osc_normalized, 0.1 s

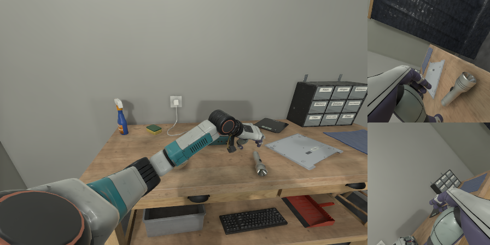R 566 -89 290, 11 99 -8, 98 -10 17, 93, tips 15 -10 122, 21 103 119, 4 105 123, -13 105 119, -28 101 98. L 681 284 116, 51 19 -84, -69 67 -27, 55, tips 15 -13 122, 21 -82 123, 4 -82 123, -13 -83 120, -28 -84 106. Camera 117 70 455, 61 69 -40, 75 -66 0

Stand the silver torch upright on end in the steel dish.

[0.000, 0.000, 0.000, 0.000, 0.000, 0.000, -1.00, 0.000, 0.000, 0.000, 0.000, 0.000, 0.000, 0.000, 0.000, 0.000, 0.000, 0.000, 0.000, 0.000, 0.000, 0.000, 0.083, -0.053, -0.025, 0.030, 0.014, -0.076, -0.18, 0.000, 0.000, 0.000, 0.000, 0.000, 0.000, 0.000, 0.000, 0.000, 0.000, 0.000, 0.000, 0.000, 0.000, 0.000]
